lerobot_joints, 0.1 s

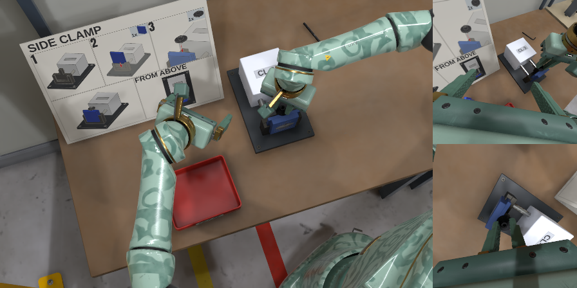R joints 97 21 -100 86 -118 95 105, 515 -80 124, 0 0 -100, 93 36 0, 20. L joints 104 38 -103 84 -71 48 -49, 605 90 228, 26 -67 -70, -93 -37 0, 110. Torso joints 330. Base. Camera 271 345 1273, 23 -20 -95, -67 -74 0
{"right_j1.pos": 97.3, "right_j2.pos": 20.6, "right_j3.pos": -100.4, "right_j4.pos": 85.5, "right_j5.pos": -117.8, "right_j6.pos": 95.2, "right_j7.pos": 105.2, "right_grip.pos": 18, "left_j1.pos": 103.6, "left_j2.pos": 37.8, "left_j3.pos": -102.7, "left_j4.pos": 83.9, "left_j5.pos": -71.1, "left_j6.pos": 48.3, "left_j7.pos": -49.0, "left_grip.pos": 100, "t1.pos": 329.5, "forward.pos": 0.0, "left.pos": 0.0, "turn_left.pos": 0.0}

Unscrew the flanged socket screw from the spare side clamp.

{"right_j1.pos": 95.1, "right_j2.pos": 20.8, "right_j3.pos": -97.3, "right_j4.pos": 85.3, "right_j5.pos": -121.3, "right_j6.pos": 98.1, "right_j7.pos": 132.0, "right_grip.pos": 18, "left_j1.pos": 103.6, "left_j2.pos": 37.8, "left_j3.pos": -102.7, "left_j4.pos": 83.9, "left_j5.pos": -71.1, "left_j6.pos": 48.3, "left_j7.pos": -49.0, "left_grip.pos": 100, "t1.pos": 329.5, "forward.pos": 0.0, "left.pos": 0.0, "turn_left.pos": 0.0}
